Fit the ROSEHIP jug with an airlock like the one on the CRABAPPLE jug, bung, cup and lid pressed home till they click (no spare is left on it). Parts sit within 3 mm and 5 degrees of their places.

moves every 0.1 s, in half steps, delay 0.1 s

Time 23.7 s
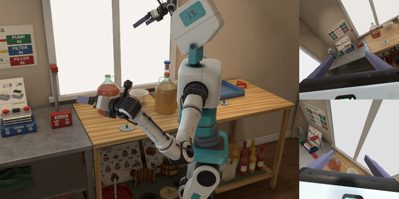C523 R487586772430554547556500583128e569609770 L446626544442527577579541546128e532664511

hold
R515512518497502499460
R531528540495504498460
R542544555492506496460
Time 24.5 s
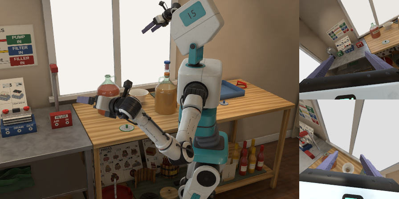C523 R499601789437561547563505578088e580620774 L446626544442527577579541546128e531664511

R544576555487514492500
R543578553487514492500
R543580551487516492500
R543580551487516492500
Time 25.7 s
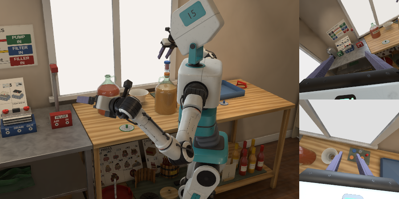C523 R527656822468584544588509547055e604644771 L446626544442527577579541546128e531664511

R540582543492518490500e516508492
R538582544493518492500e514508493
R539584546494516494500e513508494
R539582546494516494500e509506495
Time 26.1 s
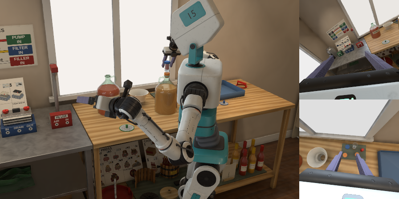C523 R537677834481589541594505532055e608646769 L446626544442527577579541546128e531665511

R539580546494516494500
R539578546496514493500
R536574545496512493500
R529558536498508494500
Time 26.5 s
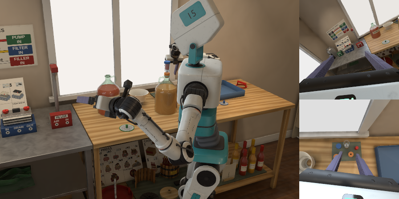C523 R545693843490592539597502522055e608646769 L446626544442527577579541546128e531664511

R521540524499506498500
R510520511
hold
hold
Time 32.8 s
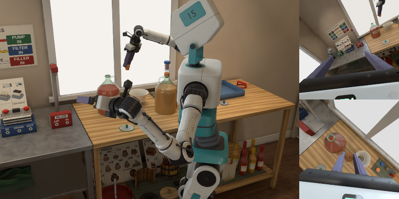C523 R458656774467592519550500587034e551617769 L446626544442527577579541546128e531665511

R427506436500488500500
R440510449500490500500
R456510464499492503500
R480506484
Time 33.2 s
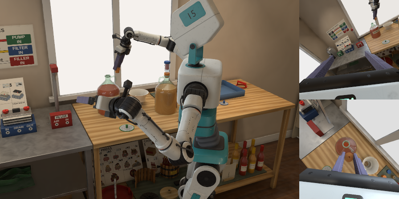C523 R445658763466592517543499590034e541616764 L446627543442527577579541546128e531665511

hold
R500500500
hold
hold
hold
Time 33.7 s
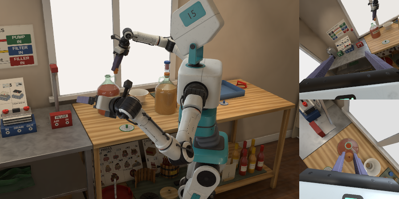C523 R443658762465592516543501591034e539616763 L446626544442527577579541546128e531665511

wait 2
R477504508e481494488
R455508516502500499500e461492473
R445510519
R445510519
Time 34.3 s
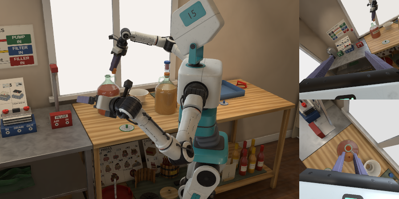C523 R439659763465592516543500590034e535615760 L446626544442527577579541546128e531664511

R460512514
R477516508
R491518503
R498518501500500500500
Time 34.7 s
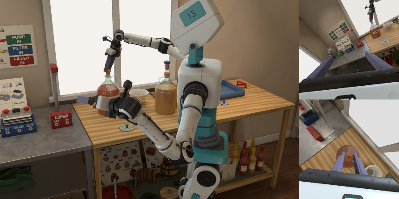C523 R430663766465592517543500590035e527617754 L446626544442527577579541546128e531665511

R500510500
R500502500
R500500500
R500500500500500500490
hold
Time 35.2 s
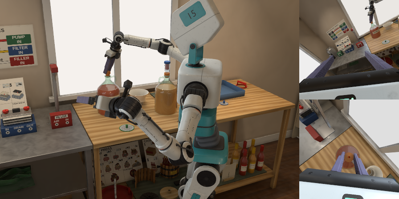C523 R429665766465592517543500590036e527617754 L446626544442527577579541546128e531664511

R500506500
R500510500
R500512500
R500512500
R501514502499500498500
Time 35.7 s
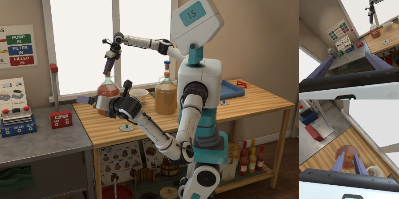C523 R429666766465592517543500590036e527618754 L446626544442527577579541546128e531664511

R501514502
R501516502499500498500
R501518504
R501520504499500496500
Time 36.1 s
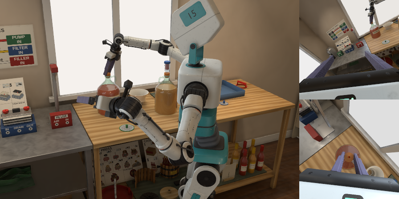C523 R429668766465592517543500591036e527619754 L446626543442527577579541546128e531664511

R501518504
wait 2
R501510502499500498519
R501502502
hold
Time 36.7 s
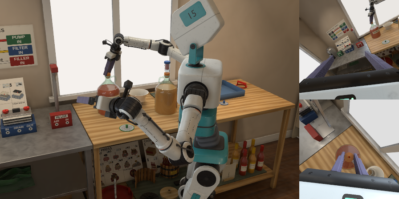C523 R429668766465592516542500591037e527619755 L446627543442527577579541546128e531665511

R500500500500500500500
hold
hold
hold
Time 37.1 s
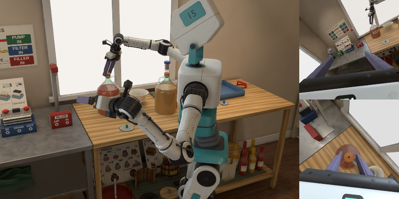C523 R430668766466593516542500591055e527619754 L446626544442527577579541546128e531664511

hold
R506476498
R512452498500502500497
R529440511500504500500
R548444528500508500500
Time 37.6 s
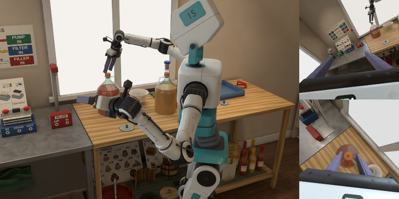C523 R432661766466592517543500590055e527617754 L446626543442527577579541546128e531664511

R563464548500512500500
R572488562500514500500
R574508568500514500500
R574516568500516500500
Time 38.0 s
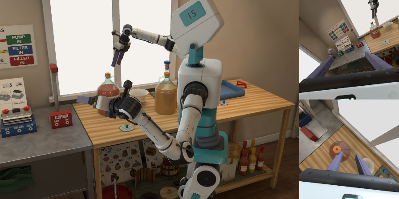C523 R448655780467592521553500585052e542616764 L446626544442527577579541546128e531664511

R573522566499516498500
R571528566499516498500
R570532567500518500500
R569536565500520500500e556518521
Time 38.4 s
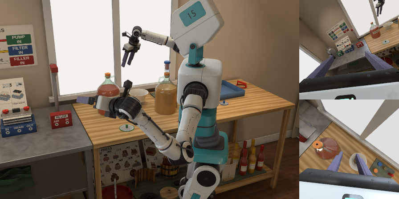C523 R464661795470592525563500577052e556621771 L446626544442527577579541546128e531664511

R568538563499520498500
R568538563500520500500
R568540563500520500500
R568542563500520500500
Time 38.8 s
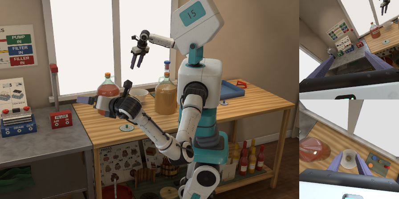C523 R479670809474592529575500566052e568626775 L446626544442527577579541546128e531664511

R568544563502520499500
R568544561502520499500
R568544561500518500500
R568544561500518500500
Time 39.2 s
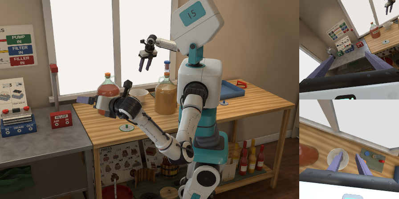C523 R493678822478592533583500556052e576630776 L446626544442527577579541546128e531664511

R568544561500520500500
R568546561502520499500
R568546561502518499500
R567544559500516500500
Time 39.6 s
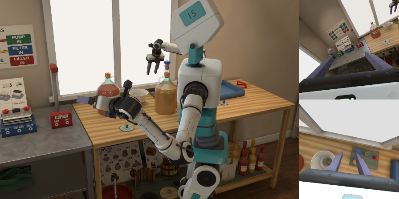C523 R508689836483592536590500543052e584634776 L446626544442527577579541546128e531664511

R567542559500516500500
R568540561502516499500
R568538561503514501500
R564534556501510502500
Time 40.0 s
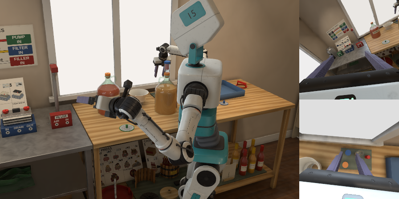C523 R525699851488592538595500531052e589636775 L446626544442527577579541546128e531664511

R552526546500508500500
R537518534502506499500
R518508517
hold
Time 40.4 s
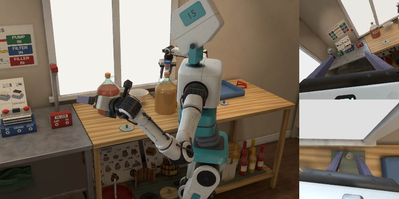C523 R534704859489592539596500526052e589636775 L446626544442527577579541546128e531664511

R500500500
hold
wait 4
R498520501
R498540501498502501500
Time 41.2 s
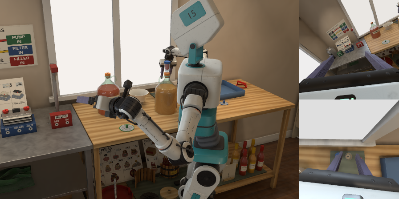C523 R534704859489592539596500526052e589637775 L446626544442527577579541546128e531664511

R498550501
R500552500
R502544499
R500530500
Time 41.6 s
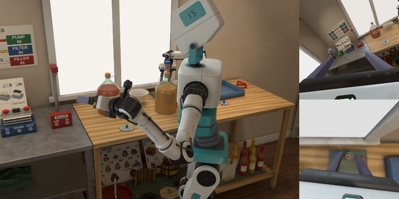C523 R533715859490592538597500525052e586637775 L446626544442527577579541546128e531664511

R500514500
R500504500
hold
hold
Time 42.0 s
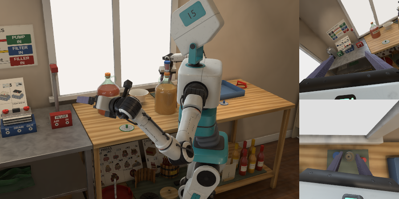C523 R533718859490592538597500526052e585638775 L446626544442527577579541546128e531664511

R500500500500500500469
hold
hold
hold
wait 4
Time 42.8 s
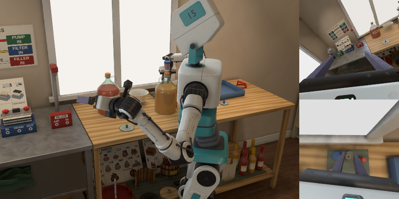C523 R534718859490592538597500525034e585638775 L446626544442527577579541546128e531664511

R500474500
R497448499
R494430494499496498500
R487422486499494498500
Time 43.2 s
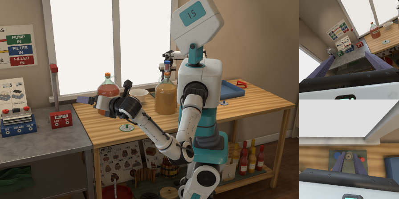C523 R533708858489592538596500527034e588637775 L446626544442527577579541546128e531664511

R473422469500492500500
R459424455500488500500
R450430445500486500500
R444438441500484500500
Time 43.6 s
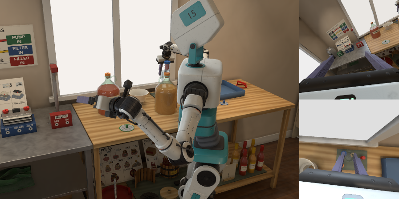C523 R524691849486592537594500535034e591636775 L446626544442527577579541546128e531664511

R441444438499482498500
R439448434497482499500
R437452433498482501500
R436456431498480501500
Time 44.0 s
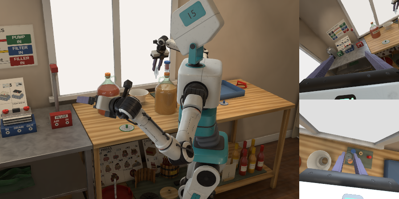C523 R511679834481592535588500548034e588635775 L446626544442527577579541546128e531664511

R436460431500480500500
R434462430500480500500
R433464428498480501500
R433466428498480501500e458480500
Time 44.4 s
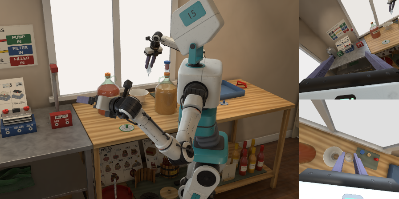C523 R498671821477592532581500559034e583633776 L446626544442527577579541546128e531664511

R433468428500480500500e460478499
R432468426500478500500e453476497
R432472426500478500500
R432472426500480500500
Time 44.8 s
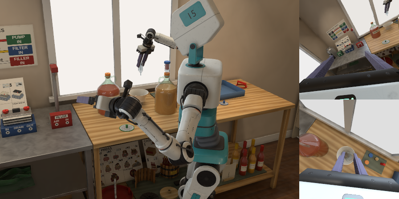C523 R481663802471592528568499573034e571627775 L446626544442527577579541546128e531665511

R432472426498480501500
R432472426498480501500
R432474426500482500500
R432474426500482500500
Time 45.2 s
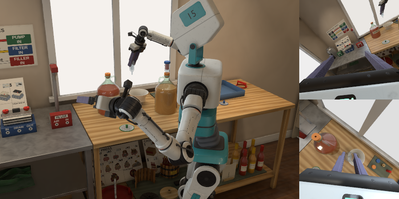C523 R468658787468592523558500581034e561624773 L446626544442527577579541546128e531665511

R433470428500484500500
R433468428501484502500
R435466429501486502500
R441466433501488502500
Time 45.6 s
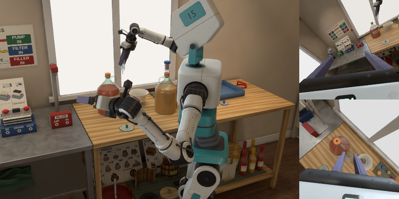C523 R453651771466592519548499588034e547619767 L446626544442527577579541546128e531665511

R452472447499490503500
R466478463498494501500
R481488481500496500500
hold
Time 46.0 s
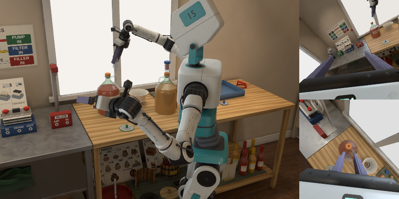C523 R443645760464592516542500591034e535614759 L446626544442527577579541546128e531665511

hold
hold
hold
hold
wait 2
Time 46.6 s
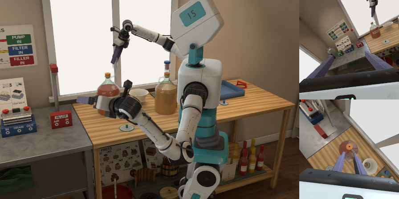C523 R443645760464592517541500591034e535614760 L446626544442527577579541546128e531665511

R478502510
R456504519
R446506523
R447506525
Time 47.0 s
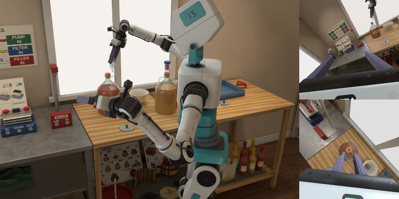C523 R436646763465592516541500591034e528613754 L446626544442527577579541546128e531665511

R462508519
R478512510
R491516505
R498518501
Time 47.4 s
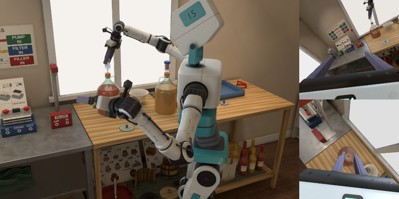C523 R430648766464592516541500591034e524614750 L446626544442527577579541546128e531665511

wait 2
R500500500
hold
R500502500
R500508500
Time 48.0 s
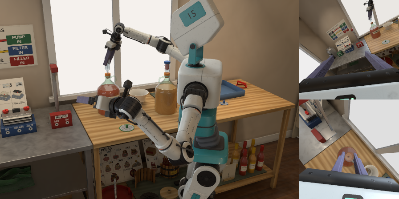C523 R430650766464592517541500591035e524615751 L446626544442527577579541546128e531665511

R500514500
R500518500
R501518502
R501518502
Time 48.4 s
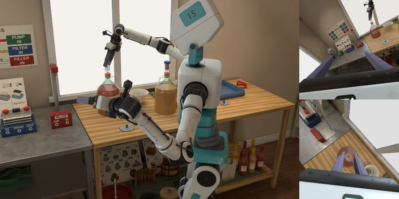C523 R430653766464592517542500591035e525616752 L446626544442527577579541546128e531665511

R501516502499500498500
R499524504498502494500
R499530504
hold
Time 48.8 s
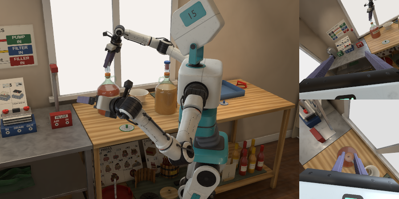C523 R430654766464592516542500591035e525617752 L446626543442526577579541546128e531665511

hold
R499522504499500496518
R499516503
hold
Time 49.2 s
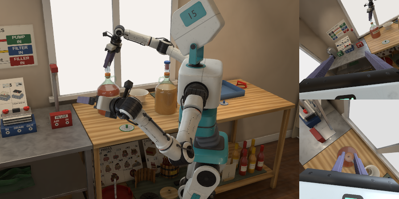C523 R430654766464592517542500591035e525617752 L446626543442526577579541546128e531665511

R501516502499500498500
hold
R500500500
hold
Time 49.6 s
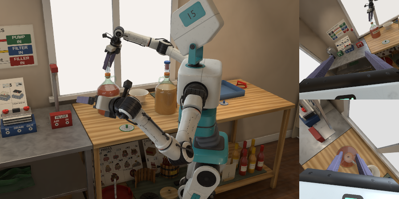C523 R430657767465592516542500591053e525618752 L446626544442527577579541546128e531665511

hold
hold
R509476497
R519452494500500500488
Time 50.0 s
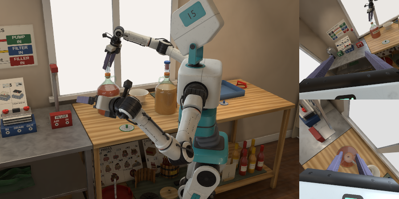C523 R431654766465592516542500591053e525617752 L446626544442527577579541546128e531665511

R530438496500502500500
R544440506500506500500
R561462530500508500500e550484536
R576488550500510500500
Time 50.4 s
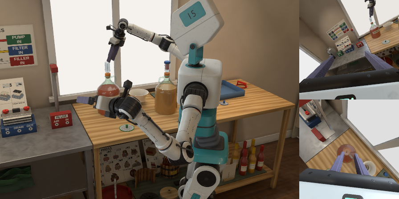C523 R440643768465592518545500589041e532612757 L446626543442527577579541546128e531664511

R580512561500514500500
R577524564500516500500
R575532565500516500500
R575538563500516500500
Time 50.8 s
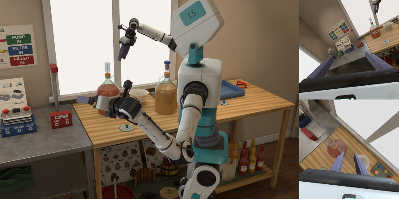C523 R458647783467591523555500583041e549617768 L446626544442527577579541546128e532664511

R573542564500516500500
R570542563500518500500
R570544563500518500500
R569548561500518500500
